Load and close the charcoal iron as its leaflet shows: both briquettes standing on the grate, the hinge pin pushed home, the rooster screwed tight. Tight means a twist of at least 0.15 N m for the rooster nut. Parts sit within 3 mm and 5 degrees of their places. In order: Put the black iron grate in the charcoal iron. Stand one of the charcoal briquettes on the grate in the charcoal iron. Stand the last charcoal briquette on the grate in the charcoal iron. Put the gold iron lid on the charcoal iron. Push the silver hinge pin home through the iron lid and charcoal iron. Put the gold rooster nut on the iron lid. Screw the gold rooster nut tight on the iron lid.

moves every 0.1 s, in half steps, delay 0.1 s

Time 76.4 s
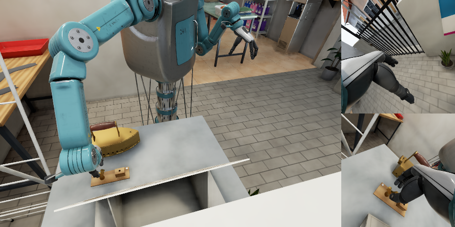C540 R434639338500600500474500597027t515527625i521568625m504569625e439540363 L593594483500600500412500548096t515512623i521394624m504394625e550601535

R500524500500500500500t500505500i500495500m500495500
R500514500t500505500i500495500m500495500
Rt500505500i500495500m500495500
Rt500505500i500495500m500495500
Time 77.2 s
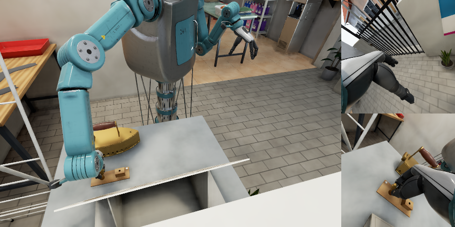C540 R434645338500600500474500597005t515537625i522557626m505557626e441546363 L593594483500600500412500548096t515512623i521394624m504394625e550601535

Rt501511497i499496498m500499499
Rt501516495i499494497m500498498
Rt501516495i499491497m500496498
Ri499490496m500495497
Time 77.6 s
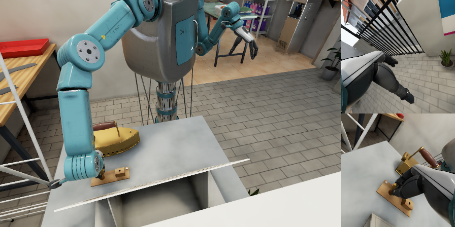C540 R434645338500600500474500597003t515539625i521557626m504557626e441546363 L593594483500600500412500548096t515512623i521394624m504394625e550601535

Rt501514495
hold
R502488501
R504468502500498500500
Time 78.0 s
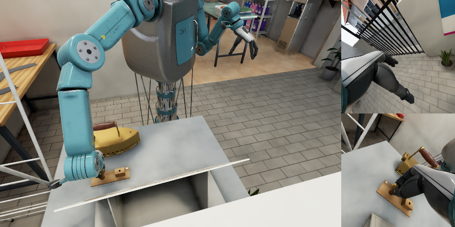C540 R434645338500600500474500597002t515539625i521556626m504557625e441546363 L593594483500600500412500548096t515512623i521394624m504394625e550601535

R515448510500490500500
R531438522500478500500
R544438537500468500500
R549444551502464501500
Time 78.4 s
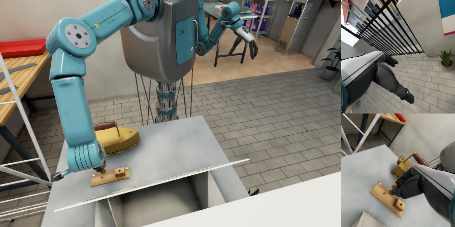C540 R437636341500600499467501594002t515539625i521556626m504557625e437535363 L593594483500600500412500548096t515512623i521394624m504394625e550601535

R550454562502464501500
R546462569503466499500
R546468574501466498500
R544472577501464498500
